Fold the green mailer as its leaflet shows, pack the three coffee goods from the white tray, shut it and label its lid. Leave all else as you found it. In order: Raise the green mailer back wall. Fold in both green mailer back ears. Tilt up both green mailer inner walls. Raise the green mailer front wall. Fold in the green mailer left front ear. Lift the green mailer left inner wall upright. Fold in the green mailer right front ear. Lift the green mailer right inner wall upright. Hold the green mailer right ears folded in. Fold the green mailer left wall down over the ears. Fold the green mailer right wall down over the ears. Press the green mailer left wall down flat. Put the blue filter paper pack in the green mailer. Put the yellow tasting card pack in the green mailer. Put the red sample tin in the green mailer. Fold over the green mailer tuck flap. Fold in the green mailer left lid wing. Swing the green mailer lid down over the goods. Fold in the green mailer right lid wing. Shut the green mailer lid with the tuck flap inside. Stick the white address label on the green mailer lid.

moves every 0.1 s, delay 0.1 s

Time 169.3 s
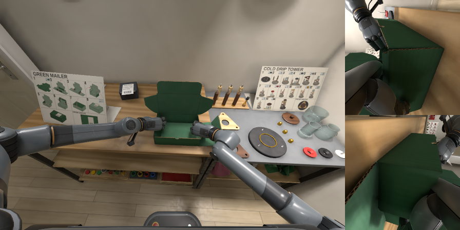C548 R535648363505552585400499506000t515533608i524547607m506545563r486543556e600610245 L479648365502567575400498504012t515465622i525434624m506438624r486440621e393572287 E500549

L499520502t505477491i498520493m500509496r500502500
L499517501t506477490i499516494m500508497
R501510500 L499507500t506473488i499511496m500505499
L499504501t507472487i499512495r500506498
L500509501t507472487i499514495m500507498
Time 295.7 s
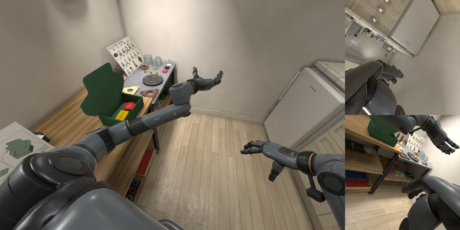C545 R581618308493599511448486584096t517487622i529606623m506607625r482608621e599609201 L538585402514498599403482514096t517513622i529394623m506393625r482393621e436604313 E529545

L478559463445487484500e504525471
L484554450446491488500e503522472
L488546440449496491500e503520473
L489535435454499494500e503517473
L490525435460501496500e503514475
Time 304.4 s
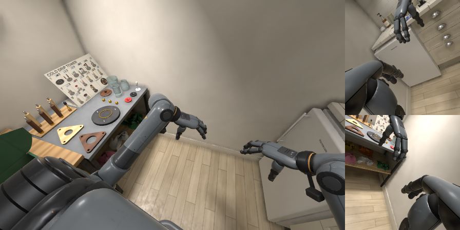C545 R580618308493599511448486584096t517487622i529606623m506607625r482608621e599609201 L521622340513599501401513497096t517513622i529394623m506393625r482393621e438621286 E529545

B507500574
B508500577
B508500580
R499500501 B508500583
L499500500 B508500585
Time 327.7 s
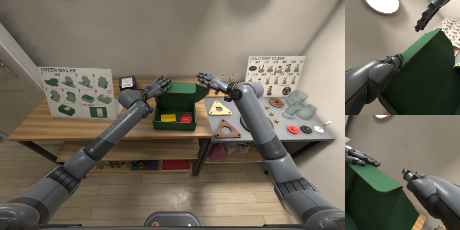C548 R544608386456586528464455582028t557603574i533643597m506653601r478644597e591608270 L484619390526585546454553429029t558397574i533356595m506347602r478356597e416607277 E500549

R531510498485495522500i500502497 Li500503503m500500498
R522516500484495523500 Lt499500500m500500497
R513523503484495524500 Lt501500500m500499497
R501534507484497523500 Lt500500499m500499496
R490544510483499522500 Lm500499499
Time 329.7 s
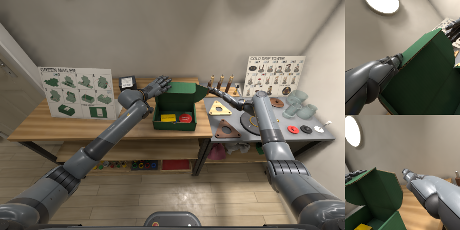C548 R554627386411545490478476595027t558603574i533641599m506653601r478644597e586605279 L484619390527585546454553429028t558397574i533357596m506347601r478356597e415607277 E500549

R487500480499501500500 Lt499500501i499505505
R492500479 Li499505506
R494501479 L500508501t499500500i499505506
R490502480i500502497 L499508501i499504505
R484502481
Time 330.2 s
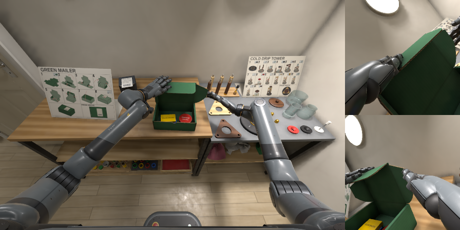C548 R548627375411545492480477595027t558603574i533642598m506653601r478644597e587613266 L484619390527585546454553429028t558397574i533357597m506347601r478356597e415607277 E500549

R479501482i500502497 Lt499499500
R475501483500499500500
R473501485500500500500
R467502486500504499500i500502496 Lt500500499
R462502487499509499500i500502496 Lt501500500
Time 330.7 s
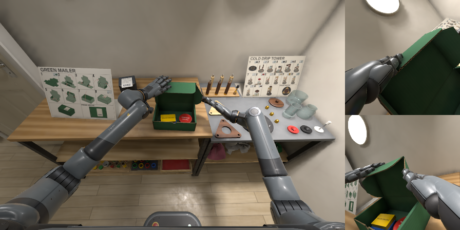C548 R536627365410544494482477596028t558603574i533642597m506653601r478644597e583618254 L484619390527585546454553429028t558397574i533357596m506347601r478356597e415607277 E500549

R464501493499511500500i500501496e480512477
R470501500500511500500e477510485
R474501505500511499500i500501496
R474501507500511499500i500499500
R473501512500513500500i500499503e475506495 Lt499500500
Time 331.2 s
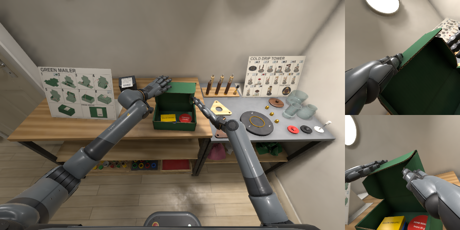C548 R520627364411544513502477597029t558603574i534644592m506654600r478644597e571623244 L484619390527585546454553429028t558397574i533357596m506347601r478356597e415607277 E500549

R472501516500515500500i500497505m500498503e472505499
R476501517499515499500e466504500
R481501516499512499500i500500501m500497503e465502501
R488501513500507499500m500499501e481500505 Lt499500500
R494501510m500499501e498499507 Lt501500500
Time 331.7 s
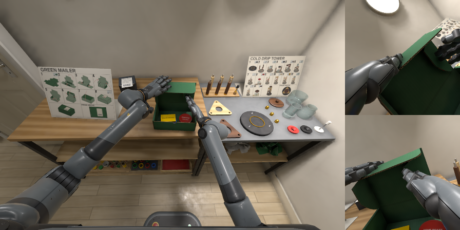C548 R508626371417544534526477594028t558603574i533643596m506653602r478644597e556625244 L484619390527585546454553429028t558397574i533357596m506347601r478356597e416607277 E500549

Rm500499501
hold
Lt499500501
R500502502 L500508500
hold
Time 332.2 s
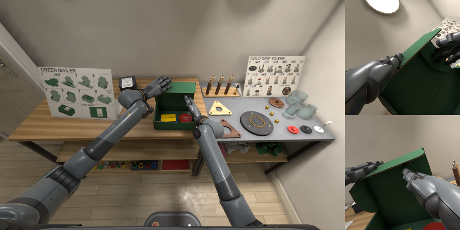C548 R508626373418544535527476593028t558603574i533643596m506652603r478644597e557625245 L484619390526585546454553429028t558397574i533357596m506347601r478356597e416607277 E500549

Rm500501500 Lt501501500i499505505
R502501497500498500500m500501499
R507501481500493500500e540498491 Lt500501500
R513501465500488498500m500499500e565493484 Lt499500500i499505505
R520501458502485494500m500501499e576483484 Lt502501500
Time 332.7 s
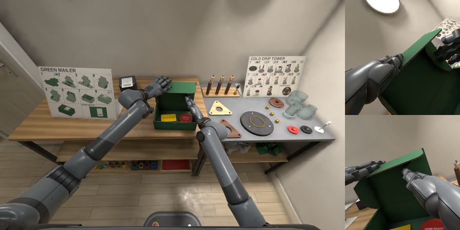C548 R511626364416546528519475595028t558603574i533643596m506652602r478644597e571624241 L485619390527585546454553429028t558397574i533358597m506347601r478356597e416607277 E500549

R525500460504483489500 L499508500t503501500
R528498467506483484500m500501499 Li499505505
R528493476508485479500
R522485488510490476500 Lt501500500i499505505
R515478499512495475500
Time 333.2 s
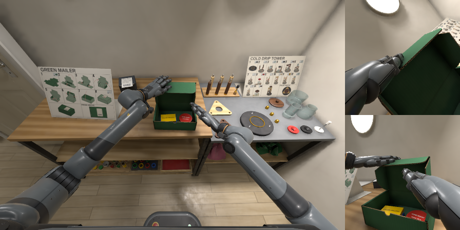C548 R525625348429569516485463592028t558603574i533643596m506653601r478644597e603608238 L484619390527585546454553429028t559398574i533359598m506347601r478356597e415607277 E500549

R510474506513498474500 Lt500500499i499504505
R508472510513499474500 Lt497499500
R506472511511500476500 L499509498498500502500t496499500
R504475511509502478500 L499509494t499500500i499503504
R501477511506503481500e491505523 L499510488498501502500t498499500
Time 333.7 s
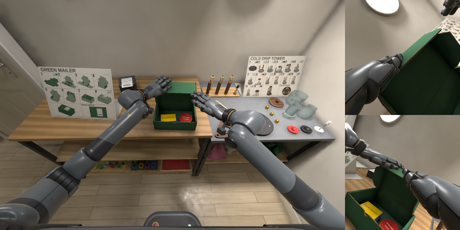C548 R531612352462587532467455583028t558603574i533643596m506653601r478644597e605606243 L484619390527585546454553429028t557397574i533358597m506347601r478356597e415608276 E500549

R498479512502505486500 L498510484497502502500t499500500
R495483516497506492500 L498510480i499504505
R493489520493506496500 L499511478495501502500t498500500
R491495523490505499500 L498511477494500502500t499500500i499504505
R490500524488506500500 L498511477493500502500t495498501i499505506
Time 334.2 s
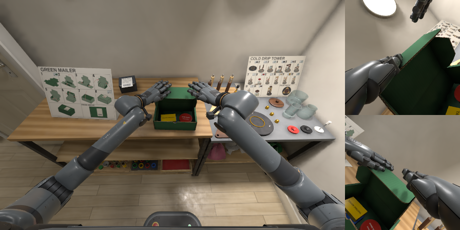C548 R529603362482594530468466589028t558603574i533643596m506653601r478644597e599606264 L484621378527586543452551428029t557397573i534356595m506347601r478356597e411610268 E500549

R489505524487506500500 L498512477492500502500t502501500
R487510524486506499500 L498512477491500502500t500500501i499506506
R486516524486506499500 L498513478491500502500t498499500
R485521523486507498500 L498513481491500502500
R485525520487507498500 L498512482492500501500t501500500i499503503
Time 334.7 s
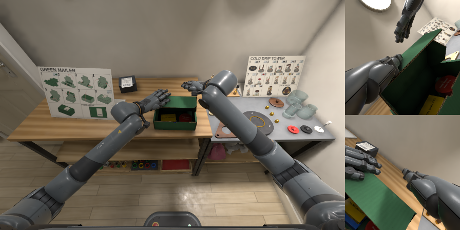C548 R522609374487599506480491598028t558603574i533643596m506653601r478644597e587602283 L483625366525591532452541423026t555396574i533359599m506347601r478356597e408610262 E500549

R484528517488506498500 L498511483493500501500t503501500
R483532514488505497500 L499510485494500501500t502501500
R482535510488505497500 L499508489495500500500t502500500
R479539503489505498500 L499505494497500500500i500501501
R478540496491504498500
